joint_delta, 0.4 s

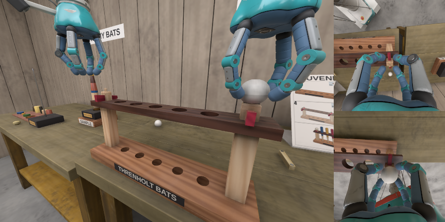R joints 128 67 -104 132 -61 69 73, 314 -181 223, 0 0 -100, -100 -10 0, 42, tips 0 -27 122, 28 0 123, 0 28 123, -28 0 123. L joints 104 41 -75 77 -75 95 150, 515 111 259, 3 -1 -100, -1 100 -1, 28, tips 0 20 123, 21 0 123, 0 -21 123, -21 0 123. Torso joints 397. Base. Head -12 15. Camera 169 -20 238, 94 -20 -26, -21 -98 0

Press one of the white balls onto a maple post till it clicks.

R515511516487529527485502t500499500i500500500m500500500r499500500 L500500500500500500500501t500500501i500500500m500500500r500500500 B500500500
